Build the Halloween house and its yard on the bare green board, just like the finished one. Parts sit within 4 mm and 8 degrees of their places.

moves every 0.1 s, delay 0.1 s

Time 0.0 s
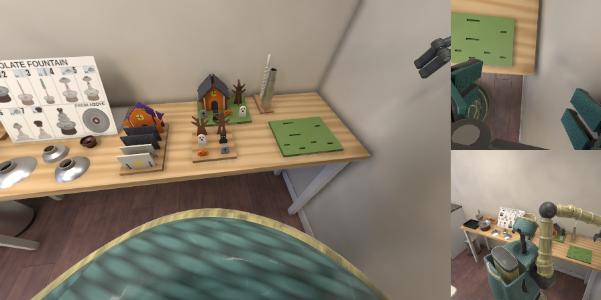C551 R628543344504596527600499491112e536449258 E517551

hold
R500498500
R500494500e500494500
R499488500e500487500
R499482500e500481500
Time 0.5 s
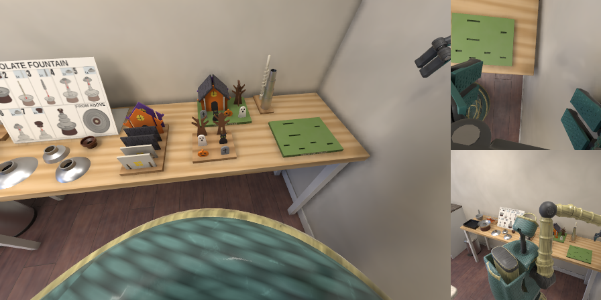C551 R628543344504596527600499491112e536450258 E517551

R499478500e499479500
R500474500e499478499
R500474500e499479499
R500477499e499480500
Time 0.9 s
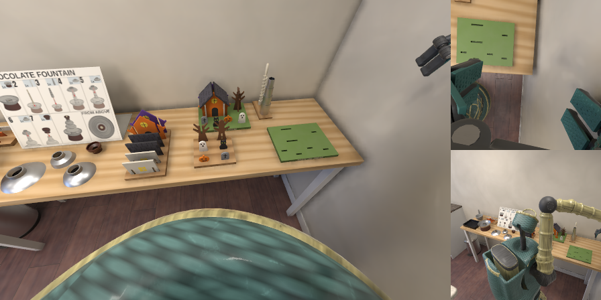C551 R628542344504596527600499491112e536450258 E517551

R500479500e500480500
R500481500e501480500
R500481500e500480500
R499480500e500480500
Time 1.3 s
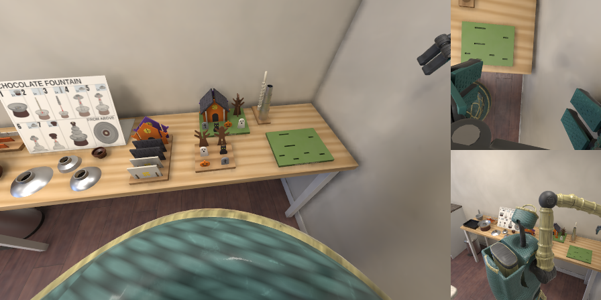C551 R628541344504596527600499491112e535450258 E517551

R499480500e500480500
R500480500e500480500
R500480500e500480500
R500480500e500480500
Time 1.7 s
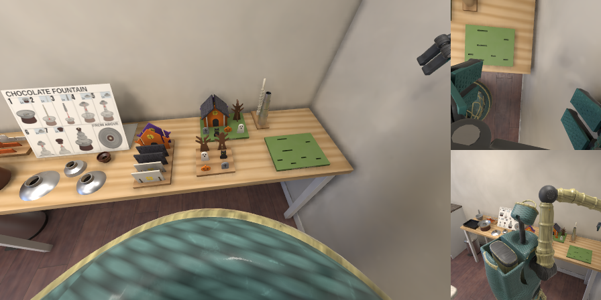C551 R628541344504596527600499491112e535450258 E517551

R499480500e500480500
R499480500e500480500
R500481500e500480500
R500481500e500480500
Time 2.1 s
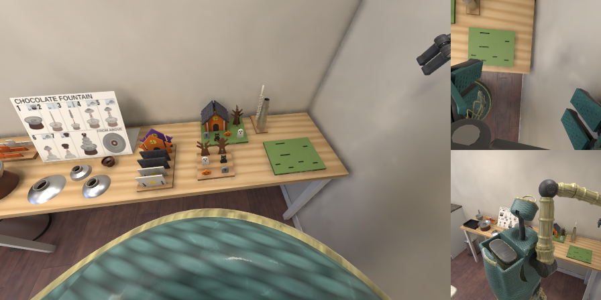C551 R628541344504596527600499491112e535450258 E517551

R500483500e501480501
R499488500e501482501
R499494500e501489501
hold
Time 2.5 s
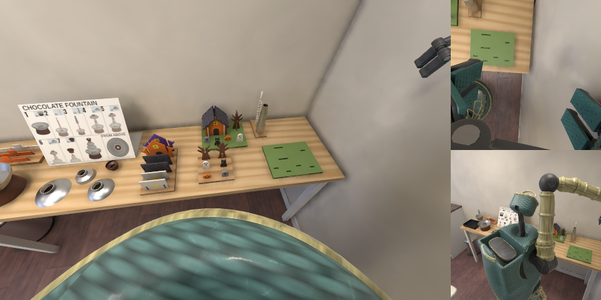C551 R628543344504596527600499491112e536450258 E517551

hold
hold
hold
hold
B500500502
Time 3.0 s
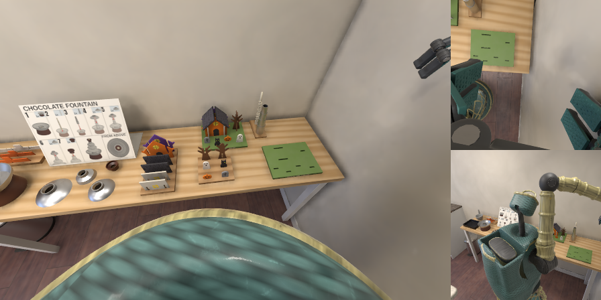C551 R628543344504596527600499491112e536449258 E517551

B500500506
B500500512
B500500518
B500500523
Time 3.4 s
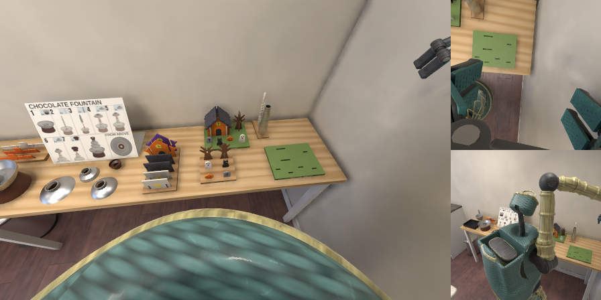C551 R628543344504596527600499491112e536449258 E517551

B500500529
B500500534
R499500501 B500500539
B500500544
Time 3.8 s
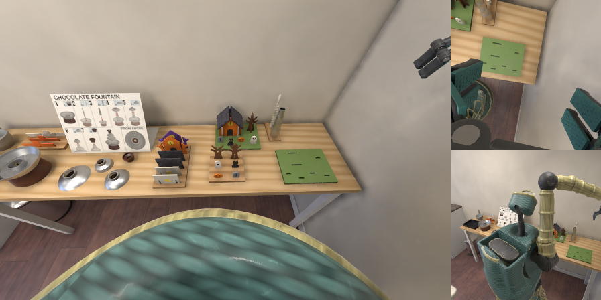C551 R628543344504596527600499491112e536449258 E517551

R499499501 B500500549
B500500554
B500500558
R499500500 B500500562
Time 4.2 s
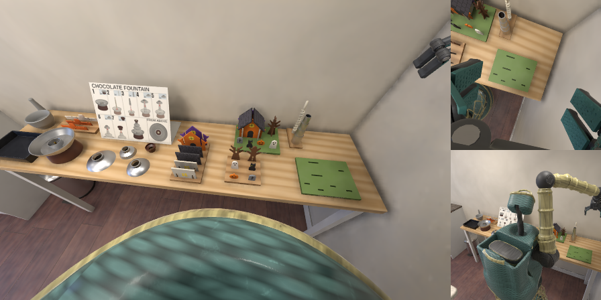C551 R628543344504596527600499491112e536449257 E517551

B500500566
B500500569
B500500573
R498499500 B500500576
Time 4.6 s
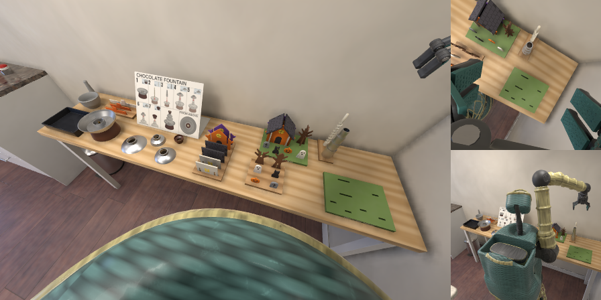C551 R628543344504596527600499491112e537449257 E517551

B500500578
B500500580
R500500500 B500500582
B500500583
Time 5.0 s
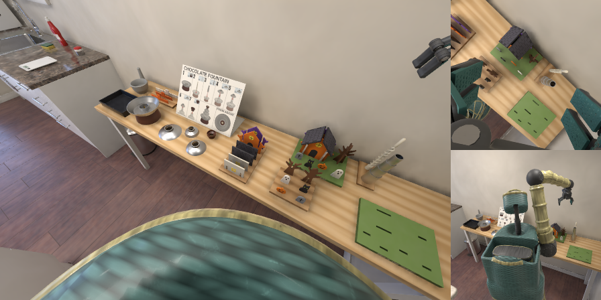C551 R628543344504596527600499491112e537449257 E517551

B500500584
R499499500 B500500586
B500500586
B500500586
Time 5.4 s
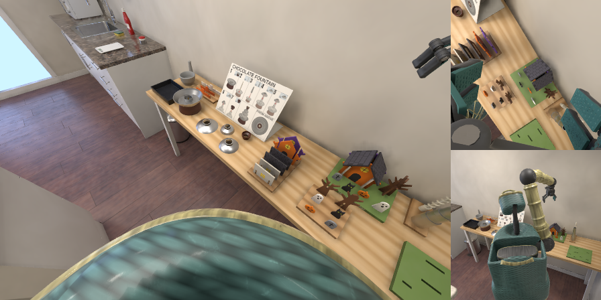C551 R628543345504596527600499491112e537449257 E517551

B500500586
B500500585
B500500583
B500500581
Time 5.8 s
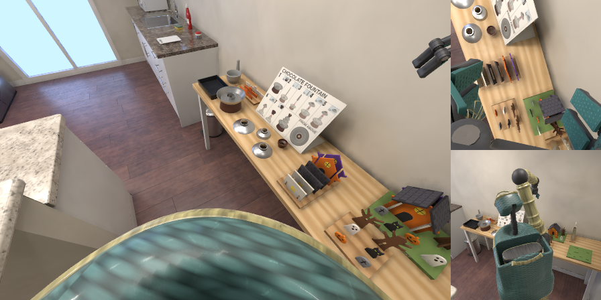C551 R628543345504596527600499491112e537449257 E517551

B500500580
B500500578
B500500575
B500500572
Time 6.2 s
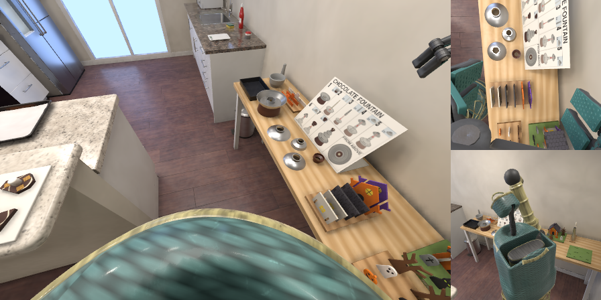C551 R628543345504596527600499491112e537449257 E517551

B500500569
B500500566
R500500499 B500500562
B500500558
